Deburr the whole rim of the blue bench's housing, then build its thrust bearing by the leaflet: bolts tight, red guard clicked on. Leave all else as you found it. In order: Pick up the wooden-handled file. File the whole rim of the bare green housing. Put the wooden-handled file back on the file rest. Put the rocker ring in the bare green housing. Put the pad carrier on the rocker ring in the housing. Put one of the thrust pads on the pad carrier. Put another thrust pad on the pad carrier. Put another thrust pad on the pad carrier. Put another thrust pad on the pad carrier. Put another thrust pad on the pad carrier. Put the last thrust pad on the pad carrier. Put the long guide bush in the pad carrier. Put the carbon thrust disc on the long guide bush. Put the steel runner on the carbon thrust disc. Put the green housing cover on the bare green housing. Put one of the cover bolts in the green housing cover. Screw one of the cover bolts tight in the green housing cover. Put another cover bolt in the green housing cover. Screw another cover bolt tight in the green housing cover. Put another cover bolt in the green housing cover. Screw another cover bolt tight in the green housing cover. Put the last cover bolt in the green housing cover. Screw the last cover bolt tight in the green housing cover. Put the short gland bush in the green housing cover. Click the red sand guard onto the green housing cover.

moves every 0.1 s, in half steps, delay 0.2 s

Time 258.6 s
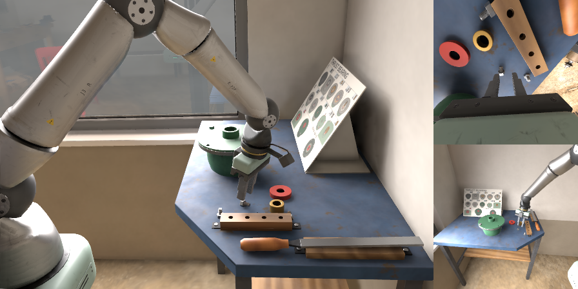C524 R511623453493600504443499418031e458500419

R495498514456500436500e415510600
R493496516457500438500e418528606
R493494516457500438500e412550615
R492492518457500438500e407570621
R492494518465498449500e425572598
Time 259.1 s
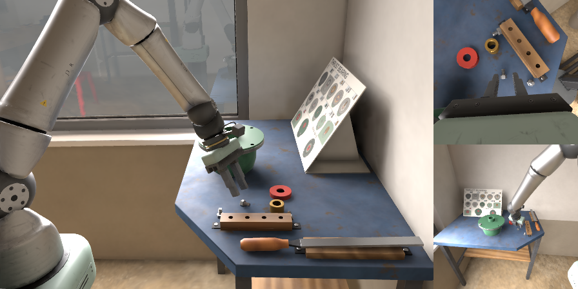C524 R509622457548581466443499418031e434504446

R495498514475498463500
R499500506487500478500
R499500502494500491500
hold
hold
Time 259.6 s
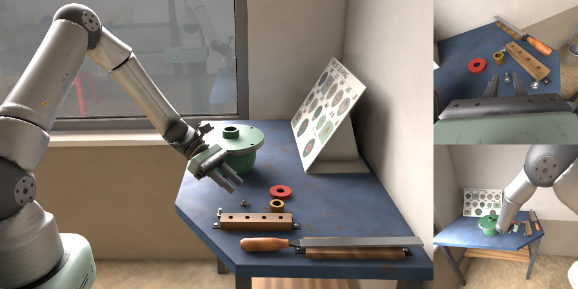C524 R507621460571551451443500418031e422517462

hold
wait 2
R509518494502502500500
R515534486502504500500
R517536486500504500500
R514530489
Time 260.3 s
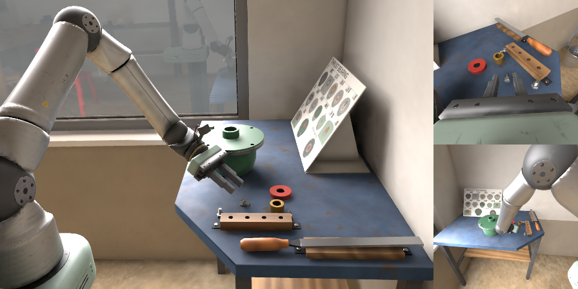C524 R509624459571550450442500418031e424520463

R510526491
R511522493
R507512494
R501504498
hold
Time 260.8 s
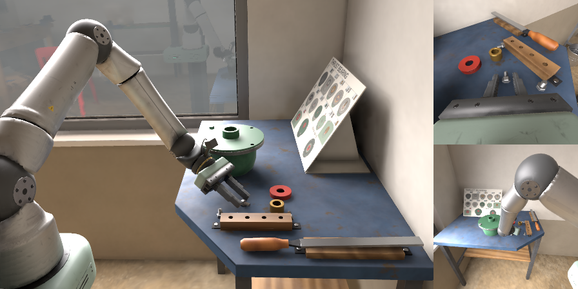C524 R512631456570550449441500419031e427525466

hold
R500500500500500500482
hold
hold
hold
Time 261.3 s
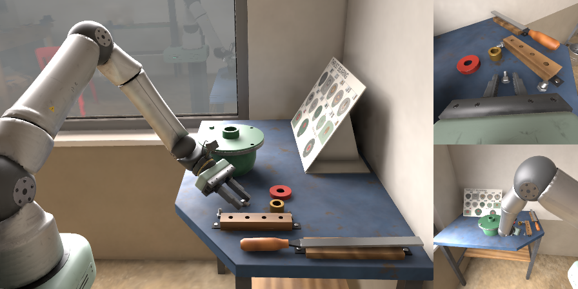C524 R512631456570550449441500419018e427525466

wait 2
R492476502
R479452507503500503500
R456438513507502513500
R437432521514502523500
R432430533524504542500
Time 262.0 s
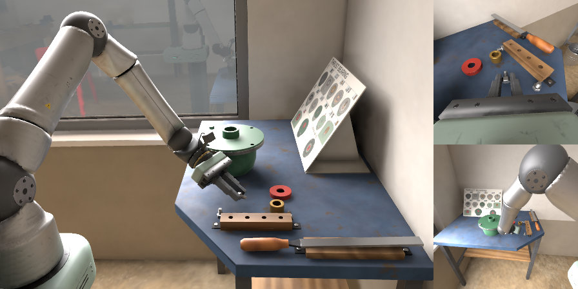C524 R507622458568554451441500419018e424515460

R438432541532504558500
R450440549540504566500
R459450553545502569500
R470458556546502571500
R479462560548502571500
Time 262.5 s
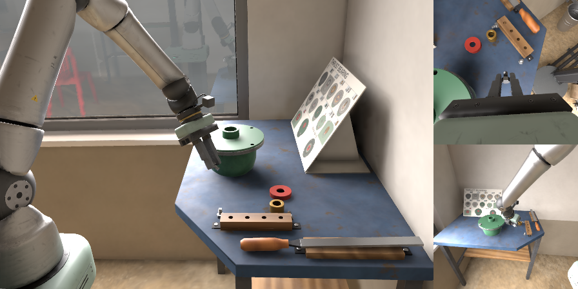C524 R491605469528592473440495420018e432492431

R485466565552502570500
R492470570553502568500
R501480574551502560500
R507494572547502552500
R505510556535502535500
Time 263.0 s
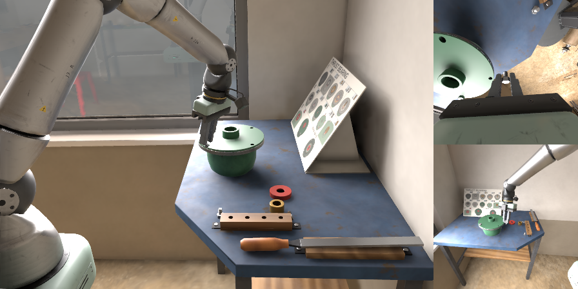C524 R487597487467593518443495418018e454497419

R504520536521502518500
R500514518
hold
hold
hold
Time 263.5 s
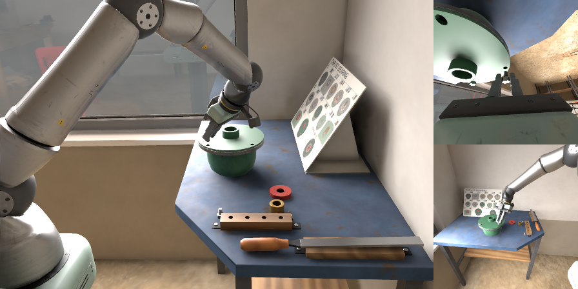C524 R488599496452581533443500418018e464505419

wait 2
R500506500
R500512500
R500516498
R500516498
R500516500
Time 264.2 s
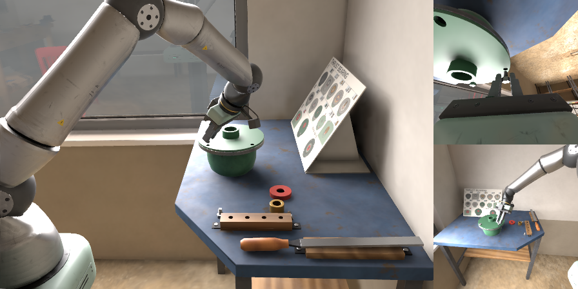C524 R488601496452581533443500418018e465506419

R500514500
R498508500
hold
hold
R502500500500500500511
